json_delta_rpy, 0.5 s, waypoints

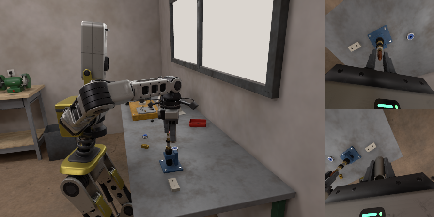R 438 -198 287, 0 0 -100, 0 -100 0, 24. L 393 38 214, 0 0 -100, 36 93 0, 20. Base. Camera 504 -1006 662, -12 95 -30, 99 11 -5

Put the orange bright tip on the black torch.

{"right": {"position": {"x": 0.1, "y": 0.1, "z": 0.4}, "rotation": {"roll": 0.2, "pitch": -0.2, "yaw": 0.1}, "grip": 0.00}, "left": {"position": {"x": -0.2, "y": 0.2, "z": 0.2}, "rotation": {"roll": -0.1, "pitch": 0.1, "yaw": 62.5}}}
